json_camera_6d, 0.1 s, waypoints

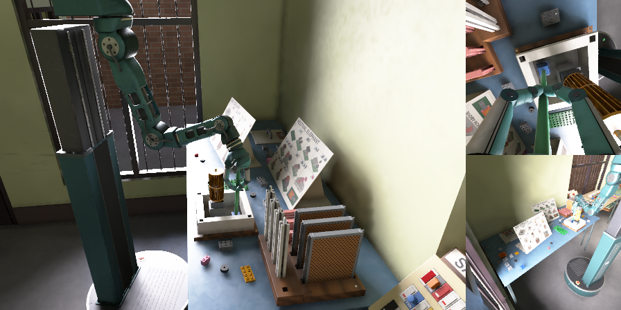R 16 120 1193, -2 91 42, -79 -27 55, 7, tips 0 -9 151, 8 5 150, -15 9 153. Base. Camera 1565, -1 -90 -44
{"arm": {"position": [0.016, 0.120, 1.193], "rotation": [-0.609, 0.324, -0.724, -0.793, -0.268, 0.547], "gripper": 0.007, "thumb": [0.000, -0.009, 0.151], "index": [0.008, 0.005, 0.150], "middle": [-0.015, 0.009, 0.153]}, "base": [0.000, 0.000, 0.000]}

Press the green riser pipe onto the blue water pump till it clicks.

{"arm": {"position": [0.016, 0.119, 1.194], "rotation": [-0.608, 0.323, -0.725, -0.793, -0.272, 0.545], "gripper": 0.010, "thumb": [0.000, -0.010, 0.152], "index": [0.009, 0.006, 0.150], "middle": [-0.016, 0.010, 0.153]}, "base": [0.000, 0.000, 0.000]}
